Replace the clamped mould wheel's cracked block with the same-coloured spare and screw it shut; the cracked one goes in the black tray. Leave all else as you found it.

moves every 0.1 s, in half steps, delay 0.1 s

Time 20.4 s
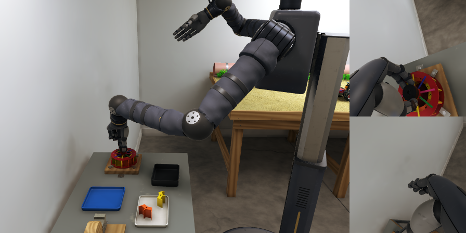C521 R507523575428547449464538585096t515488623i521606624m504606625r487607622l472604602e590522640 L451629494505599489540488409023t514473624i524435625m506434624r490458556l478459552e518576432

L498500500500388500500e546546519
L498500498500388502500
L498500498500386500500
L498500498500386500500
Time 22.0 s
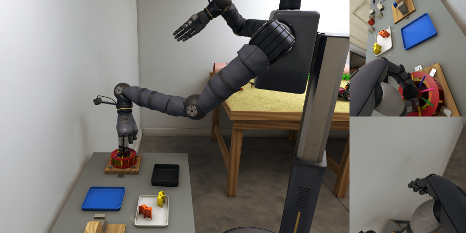C521 R507523575428547449464538585096t515488623i521606624m504606625r487607622l472604602e590522640 L451629494497599512475488596023t516473624i524435625m506435624r490457556l478458551e521581484

L500500500t501483495i499508498m500508497
Lt500493499i500503500m500503499
Lt500501500i500499500m500499500
Lt500502500i500498500m500498500
Lt500503500i500497500m500497500
Lt500504500i500496500m500496500
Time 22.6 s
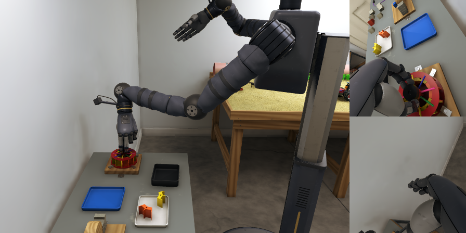C521 R507523575428547449464538585096t515488623i521606624m504606625r487607622l472604602e590522640 L451629494497599512476488596028t516476624i524433625m506433625r490457556l478458551e521581484

Lt500505500i500494500m500494500r500501502l500501501
Lt499503500r500502506l501502505
Lr500502504l500502504
Lr500501507l501502506
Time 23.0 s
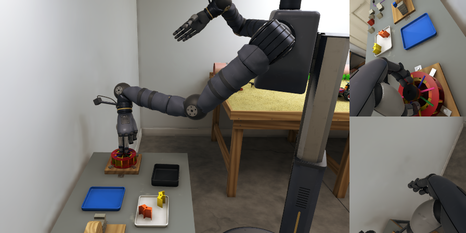C521 R507523575428547449464538585096t515488623i521606624m504606625r487607622l472604602e590522640 L451629494497599512476488596038t516480624i524427625m506427625r490459559l478460554e521581484

L500500500500504500500r500501505
L498500498500542502500r500501505l501500504e515522470
L496500498500586502500r500500502l500500502
L498500500500608500500r500500501
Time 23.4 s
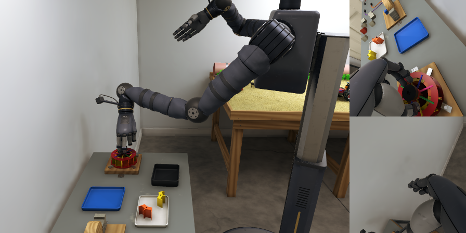C521 R507523575428547449464538585096t515488623i521606624m504606625r487607622l472604602e590522640 L451629494499599512497488599039t515480624i524427625m506427625r490460565l479461559e522583481

L500500500500614500500
L500500502500614500500e526528403
L498500502498614500500
L498500502500614500500
